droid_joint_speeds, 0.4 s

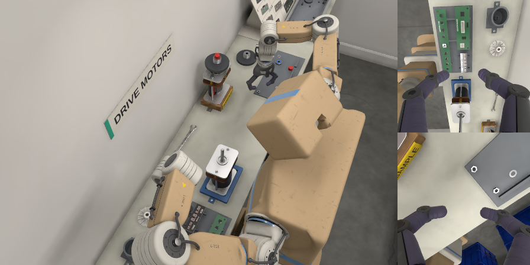R joints 120 81 -130 103 -77 3 -115, 287 -520 106, -1 3 -100, -70 -71 -2, 47, tips 0 -32 130, 0 32 131. L joints 144 32 -112 126 -69 40 4, 296 216 317, 0 0 -100, 100 1 0, 46, tips 0 31 146, 0 -31 146. Torso joints 488. Base. Camera 4 563 1388, 28 -49 -83, -89 -45 -4

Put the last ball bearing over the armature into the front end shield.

[-0.31, -0.11, -0.08, -1.25, 0.27, 0.36, -1.07, 0.63, 0.000, 0.000, 0.000, 0.000, 0.000, 0.000, 0.00, 0.00, 0.00, 0.00, 0.00, 0.00, 0.00, 0.63, 0.000, 0.000, 0.000, 0.000, 0.000, 0.000, 0.000, 0.000, 0.000, 0.000]
